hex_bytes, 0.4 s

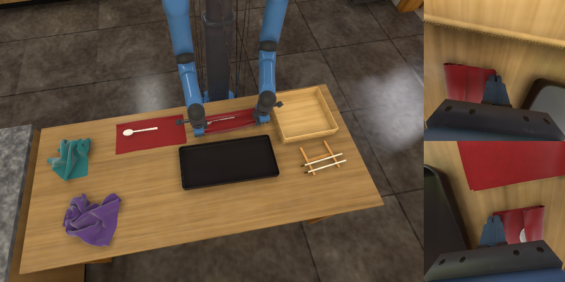R -89 1106 582, -1 100 5, -19 -5 98, 2. L 223 1106 647, -1 100 5, 18 5 -98, 3. Base. Camera 1121, -2 90 44, 100 2 0

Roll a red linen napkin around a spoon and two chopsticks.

80788E71A89E7FB800F6E80777B71B7648017FFF6D800800800
